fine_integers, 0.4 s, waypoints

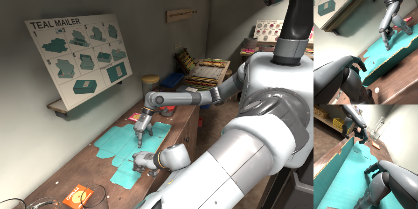R 534 -40 16, -3 2 -100, 25 97 1, 62, tips 15 -7 123, 28 97 126, 6 45 63, -14 43 57. L 438 147 31, 27 2 -96, -96 1 -27, 33, tips 17 -13 110, 27 -80 111, 6 -44 75, -13 -40 66. Base. Camera 155 559 626, 39 -78 -49, -90 -43 -4
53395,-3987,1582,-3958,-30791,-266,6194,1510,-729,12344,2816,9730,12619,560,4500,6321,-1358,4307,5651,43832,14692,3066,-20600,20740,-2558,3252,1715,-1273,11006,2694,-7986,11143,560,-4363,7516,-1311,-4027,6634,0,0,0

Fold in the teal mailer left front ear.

53185,-4224,-541,-3900,-30669,-96,4679,1658,985,12643,2718,8555,12814,560,4451,6353,-1350,4317,5654,43972,14632,2761,-20589,20903,-2449,3214,1729,-1274,10999,2661,-7983,11148,560,-4333,7519,-1326,-4025,6644,1,1,-4
